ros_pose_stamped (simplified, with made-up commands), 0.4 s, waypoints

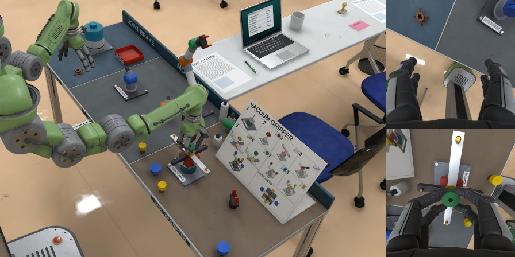R 666 -156 142, 0 0 -100, -97 -26 -1, 12, tips 19 -13 145, 18 14 145, -18 15 145, -18 -15 145. L 440 475 185, 3 0 -100, 53 -85 1, 126, tips 18 74 147, 18 -74 147, -18 -74 147, -18 74 147. Base. Camera -1 -1156 1400, 40 60 -70, 87 -50 7
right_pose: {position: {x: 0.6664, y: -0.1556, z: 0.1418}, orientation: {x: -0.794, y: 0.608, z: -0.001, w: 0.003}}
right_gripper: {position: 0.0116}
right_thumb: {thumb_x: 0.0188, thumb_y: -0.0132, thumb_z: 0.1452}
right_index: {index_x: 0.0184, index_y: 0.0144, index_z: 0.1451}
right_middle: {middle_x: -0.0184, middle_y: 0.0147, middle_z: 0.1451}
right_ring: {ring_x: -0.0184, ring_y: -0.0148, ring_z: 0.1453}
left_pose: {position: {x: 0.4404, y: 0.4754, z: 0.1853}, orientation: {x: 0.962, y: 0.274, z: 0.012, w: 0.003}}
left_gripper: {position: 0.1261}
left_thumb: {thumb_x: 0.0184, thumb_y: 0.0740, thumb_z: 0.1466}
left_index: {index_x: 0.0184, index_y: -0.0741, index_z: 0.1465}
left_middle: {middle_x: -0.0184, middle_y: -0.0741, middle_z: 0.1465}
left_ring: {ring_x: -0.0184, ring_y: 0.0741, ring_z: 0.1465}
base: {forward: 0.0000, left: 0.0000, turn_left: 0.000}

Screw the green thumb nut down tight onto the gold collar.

right_pose: {position: {x: 0.6660, y: -0.1544, z: 0.1427}, orientation: {x: -0.471, y: 0.882, z: -0.002, w: 0.000}}
right_gripper: {position: 0.0000}
right_thumb: {thumb_x: 0.0177, thumb_y: -0.0037, thumb_z: 0.1414}
right_index: {index_x: 0.0194, index_y: -0.0007, index_z: 0.1383}
right_middle: {middle_x: -0.0174, middle_y: -0.0007, middle_z: 0.1383}
right_ring: {ring_x: -0.0174, ring_y: 0.0022, ring_z: 0.1374}
left_pose: {position: {x: 0.4401, y: 0.4756, z: 0.1854}, orientation: {x: 0.962, y: 0.274, z: 0.012, w: 0.003}}
base: {forward: 0.0001, left: 0.0000, turn_left: 0.000}
